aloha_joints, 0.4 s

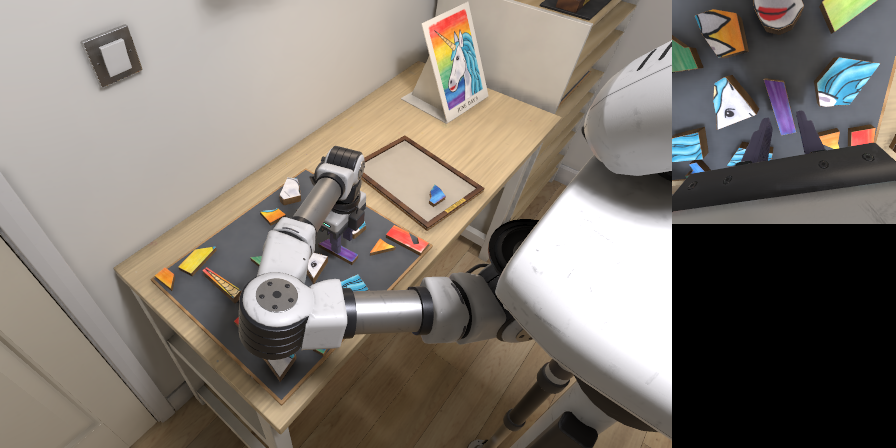R joints -58 100 92 128 84 83 -76, 621 -36 54, 1 0 -100, 12 -99 0, 35. Torso joints 529. Base. Camera 188 458 842, 45 -49 -74, -74 -67 0
[-1.018, 1.739, 1.602, 2.226, 1.464, 1.445, -1.321, 0.32, 0.529, 0.000, 0.000, 0.000]

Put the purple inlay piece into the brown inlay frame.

[-1.019, 1.727, 1.628, 2.229, 1.490, 1.431, -1.323, 0.32, 0.529, 0.000, 0.000, 0.000]
